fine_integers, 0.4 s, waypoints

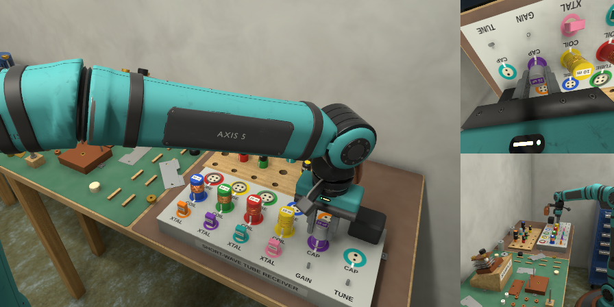R 615 -306 87, 1 -1 -100, -29 96 -1, 29. Camera 187 -498 598, 55 58 -59, 72 -69 -1
61460,-30562,8692,-4631,30948,-167,2852

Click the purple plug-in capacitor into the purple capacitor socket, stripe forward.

61459,-30555,8292,-4646,31008,-67,0
